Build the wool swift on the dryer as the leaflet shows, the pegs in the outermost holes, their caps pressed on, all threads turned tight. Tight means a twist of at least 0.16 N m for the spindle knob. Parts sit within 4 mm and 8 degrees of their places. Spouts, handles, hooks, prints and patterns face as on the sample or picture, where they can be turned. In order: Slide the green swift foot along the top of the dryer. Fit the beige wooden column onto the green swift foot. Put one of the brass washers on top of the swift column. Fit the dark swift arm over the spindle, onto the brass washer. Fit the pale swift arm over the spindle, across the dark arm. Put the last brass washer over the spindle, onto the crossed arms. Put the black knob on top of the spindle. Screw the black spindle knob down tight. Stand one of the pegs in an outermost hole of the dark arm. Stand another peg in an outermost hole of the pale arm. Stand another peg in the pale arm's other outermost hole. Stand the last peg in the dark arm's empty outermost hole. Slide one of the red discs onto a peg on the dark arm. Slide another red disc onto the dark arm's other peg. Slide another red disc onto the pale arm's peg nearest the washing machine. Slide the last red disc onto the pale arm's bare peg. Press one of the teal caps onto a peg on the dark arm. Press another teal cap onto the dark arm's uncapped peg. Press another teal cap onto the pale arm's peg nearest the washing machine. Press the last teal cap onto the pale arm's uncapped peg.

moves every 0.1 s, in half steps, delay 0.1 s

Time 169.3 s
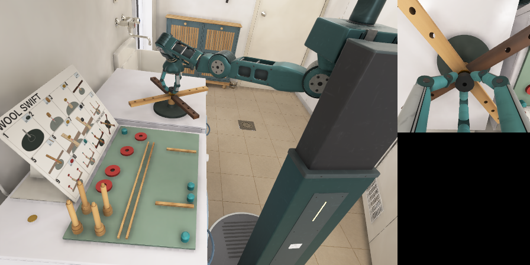C536 R481630507500600500450500413029t500478651i520512652m480511652e530576460

R499500499t500499500i499500500m501500500
R499500499500492500500i501500500m499500500
R499502499500476500500t500499500i501500500m499501500
R499502499500454500500t500499500i501500500m499501500
R500500500500432500500t500498500i502501500m498501500
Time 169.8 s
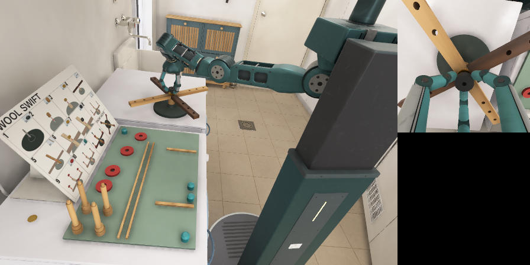C536 R481630507500600500460500408034t500475652i523513652m478513652e530581460

R501500501500416500500t500491500i508505500m492505500
R501500501500406500500t500484500i514508499m487507500
R503500500500400500500t500485500i513507500m487507500
R501500501500396500500i508504500
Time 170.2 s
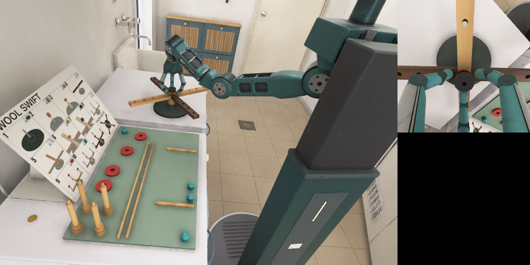C536 R481630507500600500519500402056t500463652i532518652m469518652e535597459

R506498497500408500500t500497500
R516494482500444500500
R529492473
R540494484499498501500
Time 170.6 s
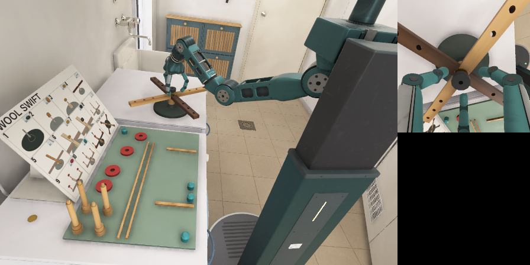C536 R483629505500600501566500425068t500457652i537521652m463521652e541605461

R547498497
R550502492
R542502472t500506500
R523500454t500508499
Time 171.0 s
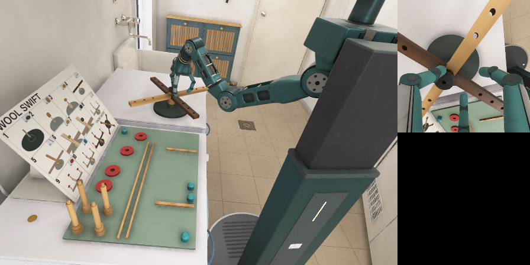C536 R491629503499600501566501424072t500452653i537521652m463521652e545612460

R499500446t500509499
R471502448t500507499
R450500462
R447500490t500498501
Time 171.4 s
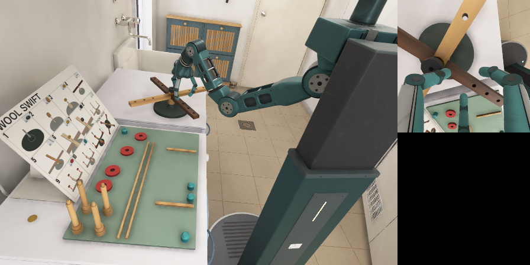C536 R491629494500600500565500424065t500463651i537521652m463521652e545616456

R454502516t500496501
R470500539t500496501
R489500549t500495500
R511500550t500495500
